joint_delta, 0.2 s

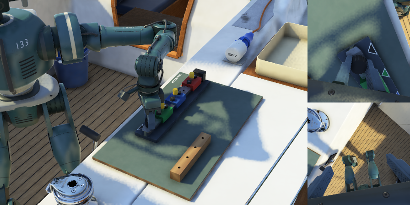R joints 147 10 -124 67 -33 99 -136, 449 -72 344, 0 0 -100, 0 -100 0, 110. L joints 37 85 -28 118 91 -100 -61, 350 401 62, 0 0 -100, -100 3 0, 28. Torso joints 254. Base. Camera 1438 111 956, -78 22 -59, 29 96 -3

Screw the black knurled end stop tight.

L496507501506500511406490 B500500500
